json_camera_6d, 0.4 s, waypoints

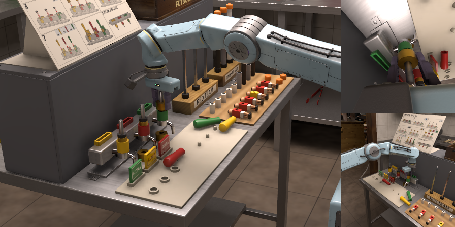R -40 -32 1700, 4 92 39, 76 22 -61, 35. Base. Camera 741, -4 -92 -39
{"arm": {"position": [-0.040, -0.032, 1.700], "rotation": [0.647, -0.324, 0.690, 0.761, 0.225, -0.608], "gripper": 0.035}, "base": [0.000, 0.000, 0.000]}

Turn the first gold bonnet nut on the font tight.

{"arm": {"position": [-0.039, -0.035, 1.702], "rotation": [0.770, -0.280, 0.574, 0.637, 0.277, -0.719], "gripper": 0.026}, "base": [0.000, 0.000, 0.000]}
